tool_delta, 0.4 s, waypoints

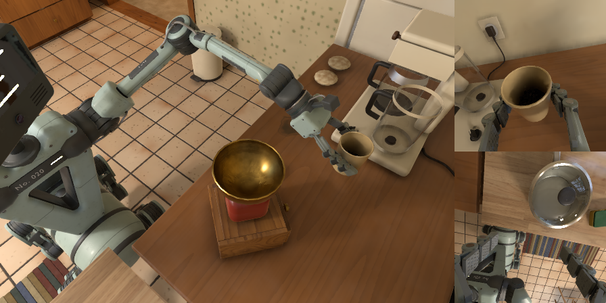R -366 422 20, 0 100 0, -63 0 -78, 116. L 275 532 378, 73 50 -47, -55 0 -84, 63. Camera 1537, -2 80 60, 100 2 0

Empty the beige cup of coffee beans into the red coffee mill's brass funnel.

R500500500 L582504450501500499486
